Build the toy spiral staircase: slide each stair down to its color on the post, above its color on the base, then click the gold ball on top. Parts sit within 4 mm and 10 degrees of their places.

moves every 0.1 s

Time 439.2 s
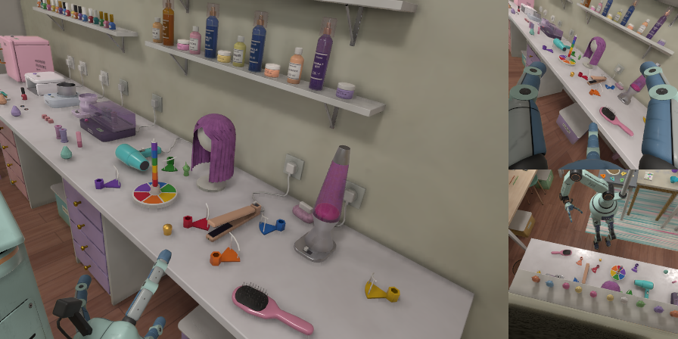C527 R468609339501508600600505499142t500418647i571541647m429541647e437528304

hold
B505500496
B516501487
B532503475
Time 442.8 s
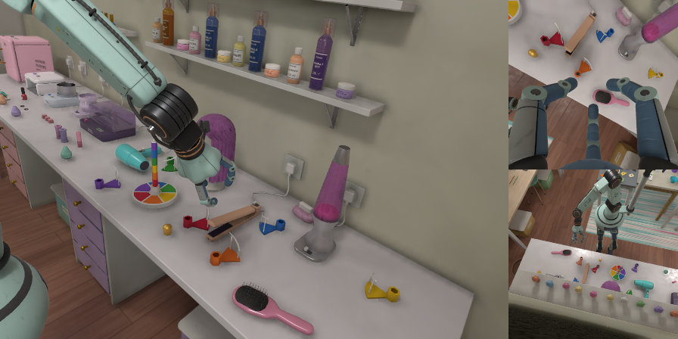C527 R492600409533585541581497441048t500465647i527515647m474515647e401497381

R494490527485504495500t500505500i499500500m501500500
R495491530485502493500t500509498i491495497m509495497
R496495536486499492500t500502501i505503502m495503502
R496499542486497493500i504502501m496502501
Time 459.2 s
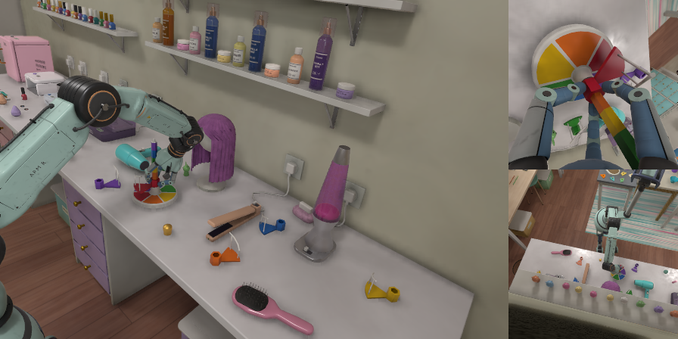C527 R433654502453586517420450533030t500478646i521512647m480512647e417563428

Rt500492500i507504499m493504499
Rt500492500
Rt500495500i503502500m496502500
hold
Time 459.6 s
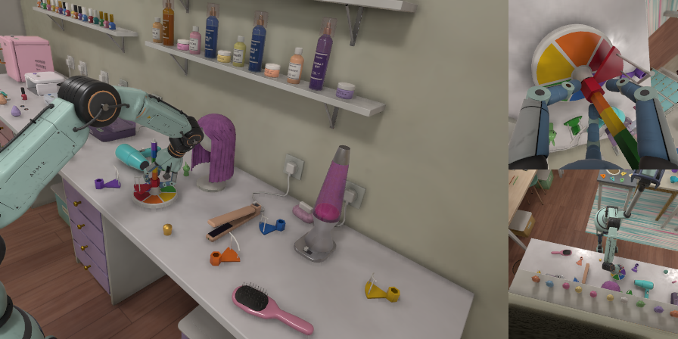C527 R433654502452586517420450533045t500470646i527515647m474516646e417563428

hold
hold
R503495499
R508487497
R514479491501502502500
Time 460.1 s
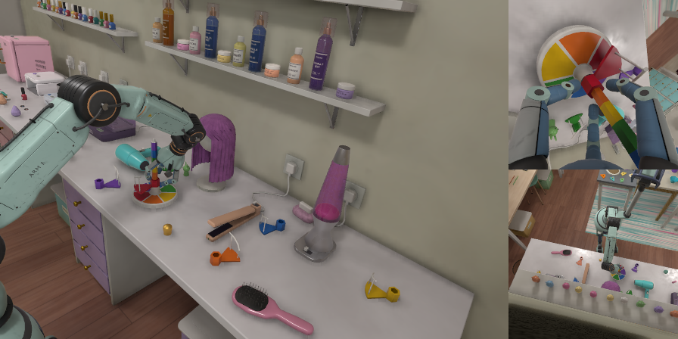C527 R436651501452586517420449533045t500470646i526515647m474516647e417562427

R520473483502505504500
R525473473502510505500
R527479465503514506500
R527485459504516506500
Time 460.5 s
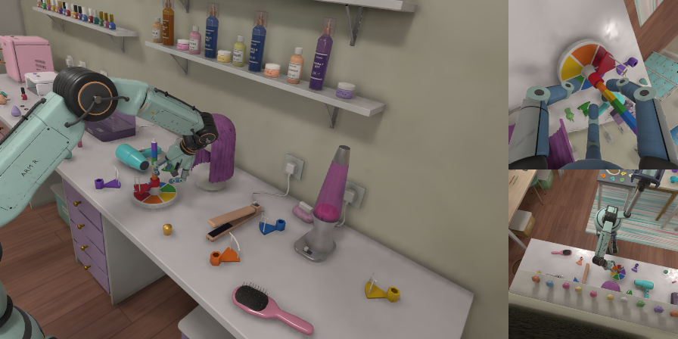C527 R446640488450581529431442543045t500470646i526515647m474516647e420556418

R528489456503517504500
R528492456502517503500
R529495456502518502500
R529498456501517501500
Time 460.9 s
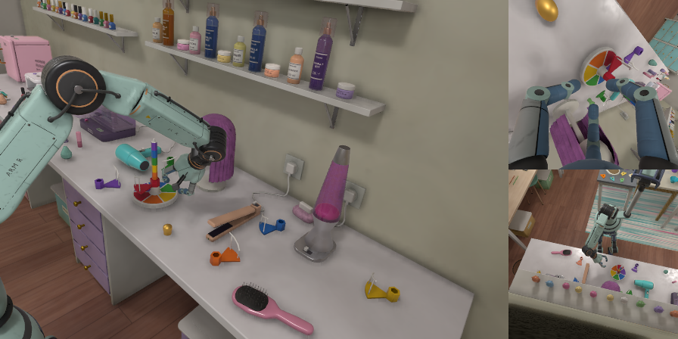C527 R459637470456578545447437557045t500470646i526515647m474516647e420548405

R529500455500517500500
R529501455499517500500
R529502455499517499500
R529504457498518499500
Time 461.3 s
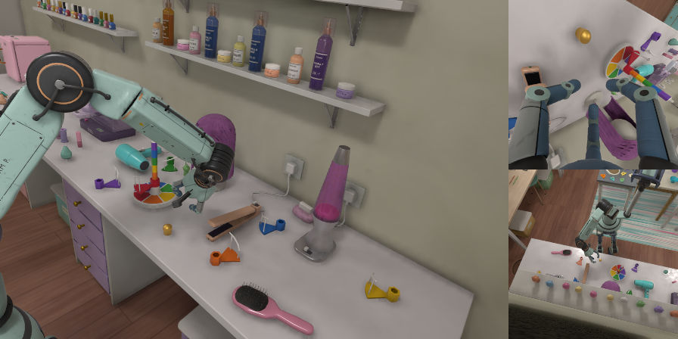C527 R473638450470578555464437569045t500470646i526515647m474516647e421544396

R528506458497518499500
R529508459496518498500
R529510461495518498500
R527514464494516498500
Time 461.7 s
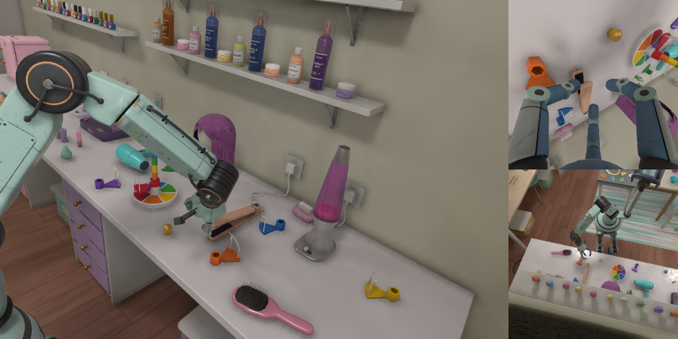C527 R486642433487582556483442580045t500470646i526515647m474516647e422542390

R525520467493513498500
R520521474492509498500
R514518483493505499500
R508512491495502499500
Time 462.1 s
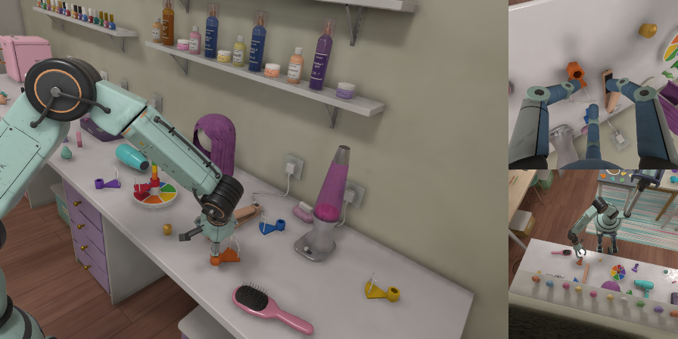C527 R494650423494587549491450586045t500470646i526515647m474516647e426545388

R503506496
hold
hold
hold
R501509501t500502500i497498499m503498499
